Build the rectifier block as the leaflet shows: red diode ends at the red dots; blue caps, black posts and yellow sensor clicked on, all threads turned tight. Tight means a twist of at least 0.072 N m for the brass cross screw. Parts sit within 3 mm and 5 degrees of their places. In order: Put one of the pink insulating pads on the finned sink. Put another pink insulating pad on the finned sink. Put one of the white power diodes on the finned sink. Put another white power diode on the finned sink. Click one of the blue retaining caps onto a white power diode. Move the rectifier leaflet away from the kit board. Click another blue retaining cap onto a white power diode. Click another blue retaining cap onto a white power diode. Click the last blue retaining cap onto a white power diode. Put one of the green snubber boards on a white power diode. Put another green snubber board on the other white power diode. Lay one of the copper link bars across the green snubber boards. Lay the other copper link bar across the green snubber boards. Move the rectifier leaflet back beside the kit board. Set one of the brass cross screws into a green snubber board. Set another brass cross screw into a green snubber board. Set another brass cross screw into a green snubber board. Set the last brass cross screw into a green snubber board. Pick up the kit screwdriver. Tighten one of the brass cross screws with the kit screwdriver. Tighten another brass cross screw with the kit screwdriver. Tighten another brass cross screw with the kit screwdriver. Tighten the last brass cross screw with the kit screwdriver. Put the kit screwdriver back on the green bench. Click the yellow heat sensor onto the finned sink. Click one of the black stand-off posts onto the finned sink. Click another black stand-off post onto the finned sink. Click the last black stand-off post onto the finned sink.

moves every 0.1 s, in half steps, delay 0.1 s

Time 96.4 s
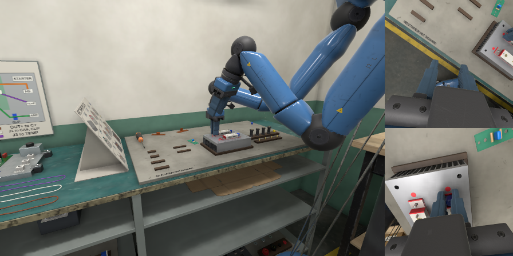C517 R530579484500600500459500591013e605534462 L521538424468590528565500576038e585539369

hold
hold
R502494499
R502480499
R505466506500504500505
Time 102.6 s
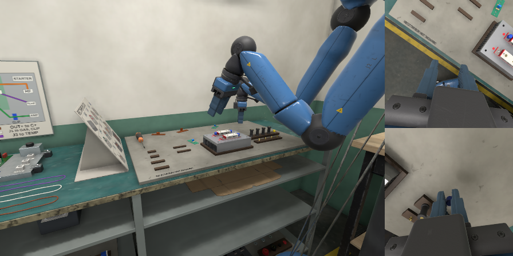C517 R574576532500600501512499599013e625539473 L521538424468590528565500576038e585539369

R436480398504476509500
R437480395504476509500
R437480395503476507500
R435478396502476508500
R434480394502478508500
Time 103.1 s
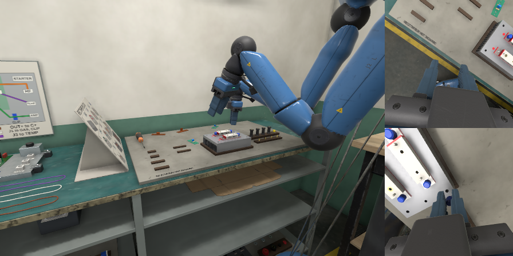C517 R557571504495600504490496599013e623541463 L521538424468590528565500576038e585539369

R437486395500478504500
R439494399498476501500
R450510413497476493500
R463524431496478486500
R480532458496484486500
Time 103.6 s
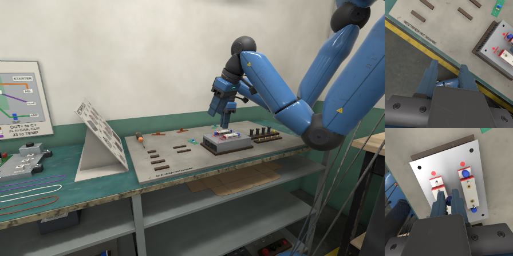C517 R539568475493600503467495594013e616539457 L521538424468590528565500576038e585539369

R492532484496490491500
R498520496498494496500
hold
R502500499
hold
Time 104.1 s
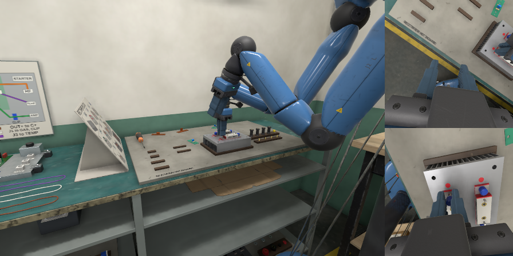C517 R536574469500600500458500591013e612538456 L521538424468590528565500576038e585539369

R500500500
R500502500
R501506502
R501508502
R502510499
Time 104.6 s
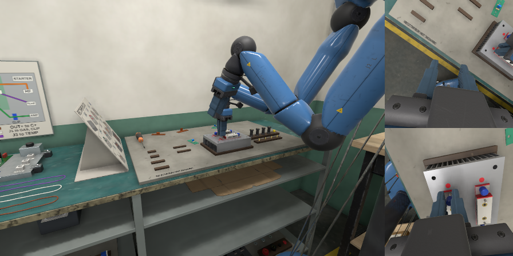C517 R536575469500600500458500591013e612538456 L521538424468590528565500576038e585539369

R502514499
R500516500
R500516500
R500514500
R502512499
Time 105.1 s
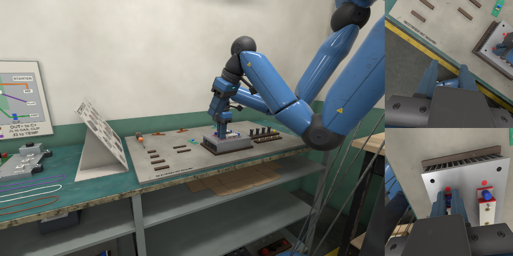C517 R536578469500600500458500591013e613538456 L521538424468590528565500576038e585539369

hold
R502508499
R502504499
R502498499
R503494501
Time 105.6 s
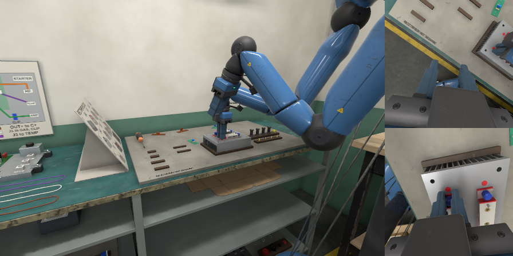C517 R536578469500600500458500591013e613538456 L521538424468590528565500576038e585539369

hold
hold
R502498499
R502498499500500500500
hold
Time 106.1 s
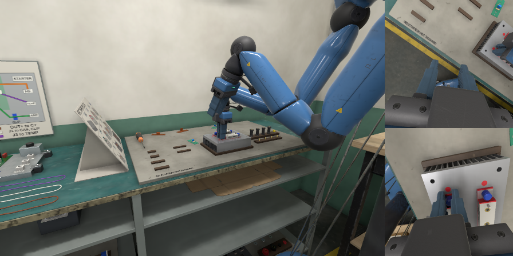C517 R536578469500600500459500591013e613538456 L521538424468590528565500576038e585539369

hold
R500500500
hold
hold
hold
hold
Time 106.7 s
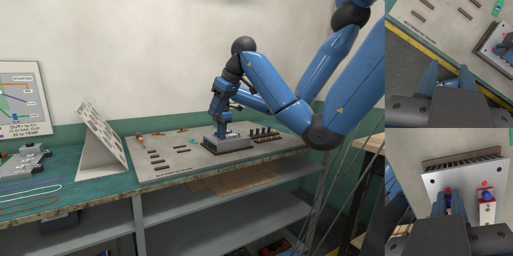C517 R536578469500600500459500591013e613538456 L521538424468590528565500576038e585539369

R502500499500500500510
hold
hold
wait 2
R500498500
R500490500
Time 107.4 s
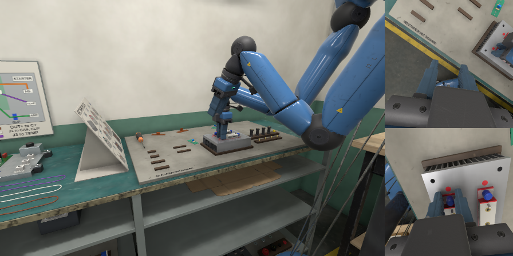C517 R536578469500600500459500591023e613538456 L521538424468590528565500576038e585539369

R500474500
R500462522501496502504
R501458557502488504500
R503460590503482505500
R504468611503480505500
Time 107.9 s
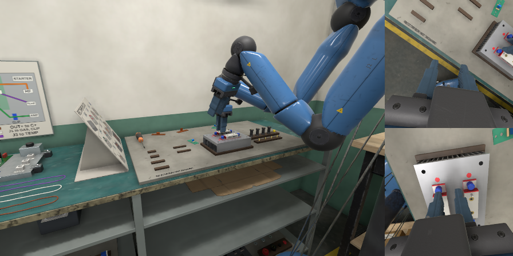C517 R536570478498600501453498588023e611537458 L521538424468590528565500576038e585539369

R504474620504480505500
R503476623503482501500
R505476622501482497500
R506476621502480495500
R506476621502480495500
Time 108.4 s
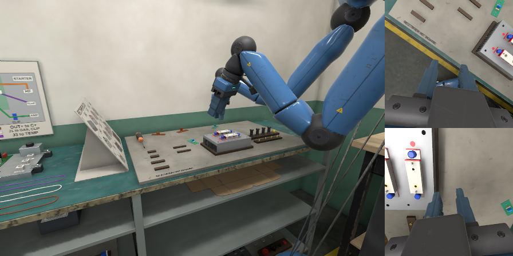C517 R538563511496600501437497578027e606532471 L521538424468590528565500576038e585539369

R506476619499482494500
R506476619497482495500
R506476621499480498500
R506478619503480501500
R503478618503482501500
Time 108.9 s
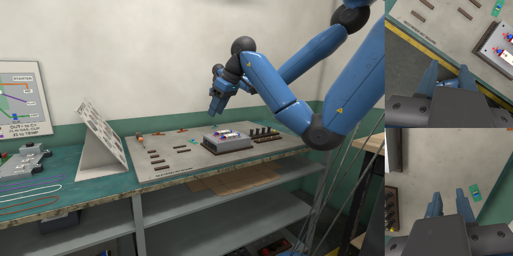C517 R540557544500600499424500565027e598519491 L521538424468590528565500576038e585539369

R503478609502482499500
R503480596502482499500
R502484574501480502500
R501488553501480502500
R499492531503486501500
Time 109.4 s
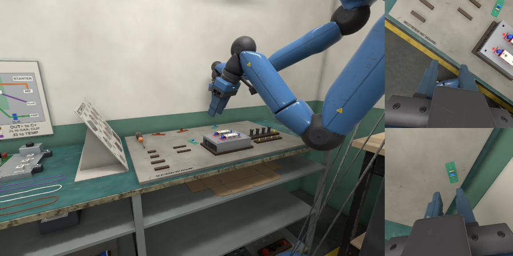C517 R541552570500600499413501550027e594497509 L521538424468590528565500576038e585539369

hold
R498498501
R499500498500500500500
hold
hold
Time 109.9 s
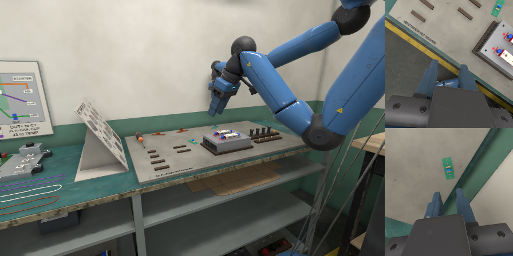C517 R541551573500600500411500546027e593492512 L521538424468590528565500576038e585539369

R500502500 L500502500
R500512500e500512500 L500512500e500512500
R500524500e500528500 L502526499e500528500
R499538498e500540500 L502538499e500540500
R500548500e500542500 L500546500e503544496
R500554500e500542500 L500552500e506544495
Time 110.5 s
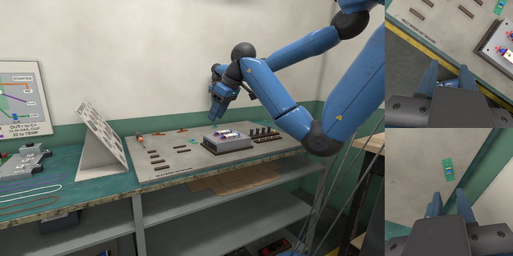C517 R541557573500600500411500546027e593497512 L522544424468590528565500576038e585544369

R500546500e500540500 L500546500e503542496
R500538500e500540500 L500540500e500540500
R500536500e500540500 L500538500e498540501
R502538499e500542500 L499538498e498540501
R502540499e500542500 L500540500e500540500
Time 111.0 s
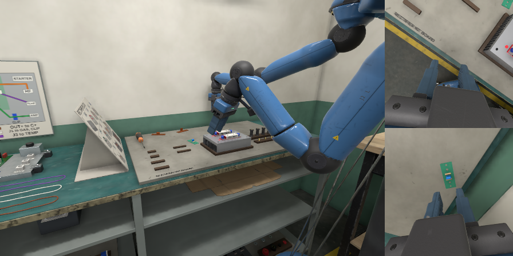C517 R541570573500600500411500546027e593508512 L521556424468590528565500576038e586556369

R500540500e500540500 L500540500e500540500
R500540500e500540500 L502538499e500540500
R500538500e500540500 L502538499e500540500
R500536500e500540500 L500538500e498540501
R500532500e500542500 L500534500e495540504
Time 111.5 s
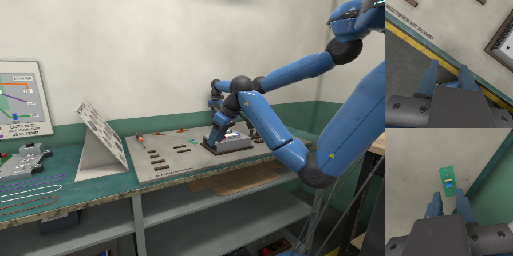C517 R541580573500600500411500546027e593520512 L521566424468590528565500576038e586567369

R500524500e500538500 L500524500e494534505
R500512500 L500510500
hold
hold
hold
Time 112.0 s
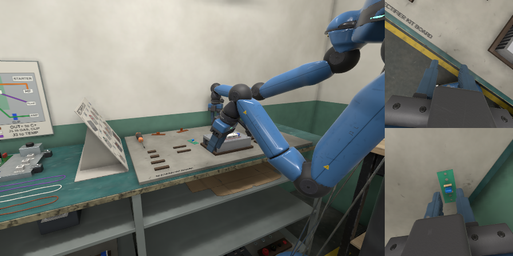C517 R541586573500600500411500546027e593526512 L521573424468590528565500576038e585574370

hold
R501514497500498500500
R501528497500496500500
R499528498
R500520500
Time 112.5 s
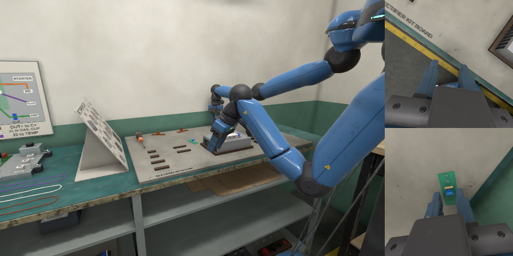C517 R541589573500600500410500545027e593527512 L521573424468590528565500576038e585574369

R502512499
R500506500
hold
R500500500
hold
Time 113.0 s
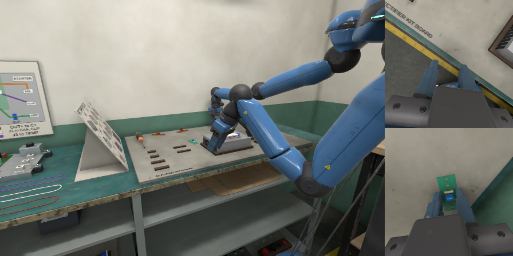C517 R541593573500600500410500544027e593526512 L521573424468590528565500576038e585574369

hold
R502500499500500500479
hold
hold
hold
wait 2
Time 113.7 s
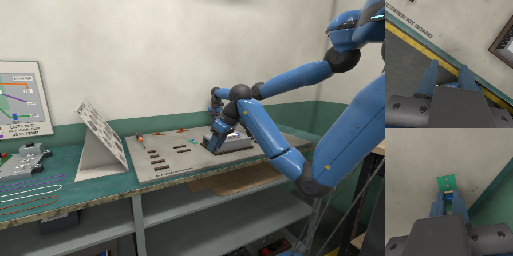C517 R541593573500600500410500544014e593526512 L521573424468590528565500576038e585574369

R499490494500506500500
R501476484500518500500
R503472463500530500500
R506480437500538500500
R510488422500544500500
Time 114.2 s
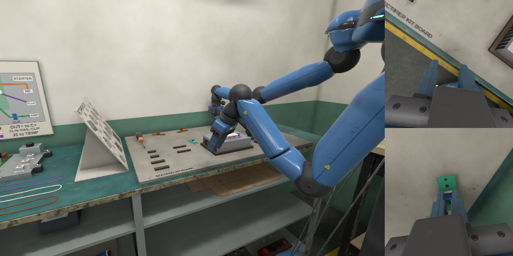C517 R541589569500600500417500555013e594533509 L521573424468590528565500576038e585574369

R507494421497548499500
R506496433497550499500
R505498449497550499500
R503500465497544499500
R501500484500524500500
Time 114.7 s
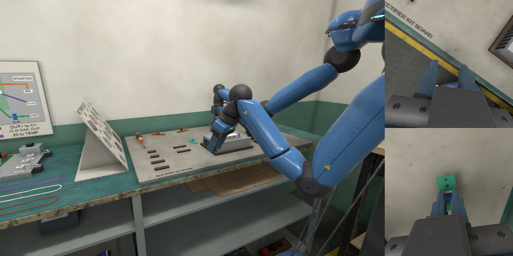C517 R543587550500600500449500586013e598549497 L521573424468590528565500576038e585574369

R500500496500506500500
hold
hold
R500498500 L500498500
R500490500e500492500 L502490499e500492500
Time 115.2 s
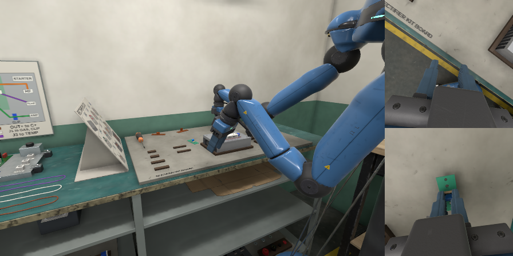C517 R543587548500600500459500591013e599550496 L521573424468590528565500576038e585574369

R500478500e500480500 L502480499e500480500
R502468499e500468500 L500468500e500468500
R502458499e500460500 L500458500e498460501
R500450500e498456501 L500448500e495456504
R500448500e498456501 L500448500e495456504
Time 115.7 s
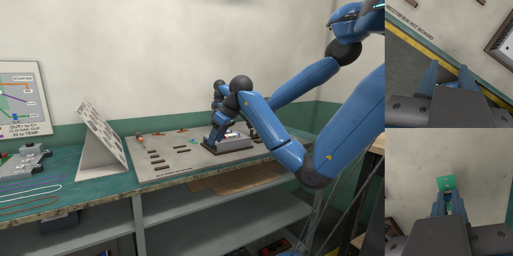C517 R543578548500600500459500591013e599544496 L521565424468590528565500576038e585568370

R500454500e500458500 L500454500e498458501
R500458500e500458500 L500460500e500460500
R500458500e500460500 L502460499e500460500
R502462499e500460500 L501462497e502462499
R502460499e500460500 L500460500e502460499
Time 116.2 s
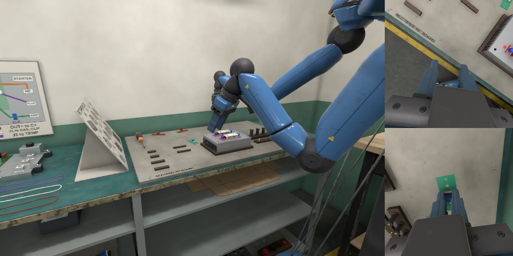C517 R543566548500600500459500591013e598532496 L521552424468590528565500576038e584556370

R500460500e500458500 L500460500e500458500
R500458500e500458500 L500458500e500458500
R500456500e500458500 L500458500e500458500
R500456500e500458500 L500456500e500458500
R500458500e500458500 L502458499e500458500
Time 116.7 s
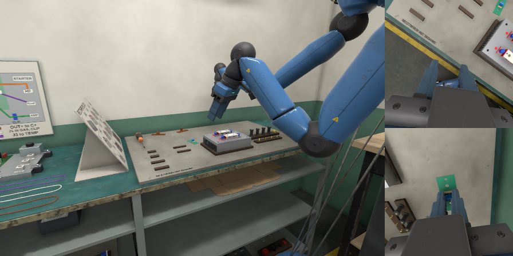C517 R543556548500600500459500591013e598521496 L521542424468590528565500576038e584544370

R502460499e500460500 L502458499e500460500
R502460499e500460500 L500460500e500460500
R500462500e500460500 L500464500e502460499
R500470500e502462499 L500472500e506464495
R500482500e501474497 L500482500e506474495
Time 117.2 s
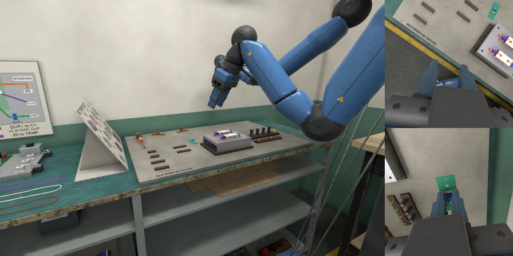C517 R543544548500600500459500591013e598509496 L521530424468590528565500576038e584533370

hold
hold
hold
hold
hold
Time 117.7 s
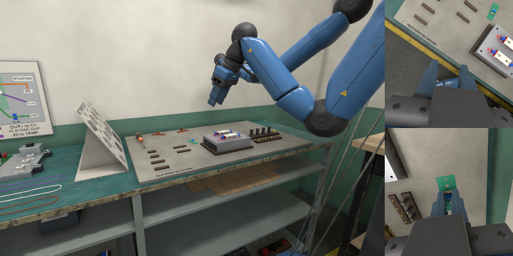C517 R543543548500600500459500591013e599506496 L521529424468590528565500576038e585530369

R503506470501500502500
R506516437504500505500
R506526411508500507500 L501498497
R508530390507500510500
R509534379504500509500
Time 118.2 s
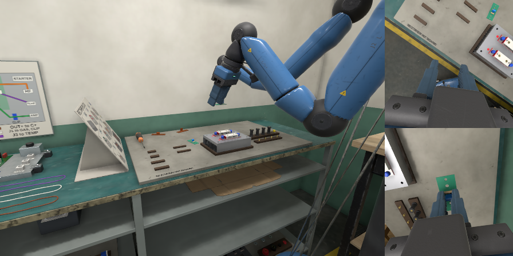C517 R544547533495600504459494591013e603515486 L521529424468590528565500576038e585530369

R509536374501500506500
R510538376496500502500
R512538375494500496500
R512538375493500494500
R511540379495500494500
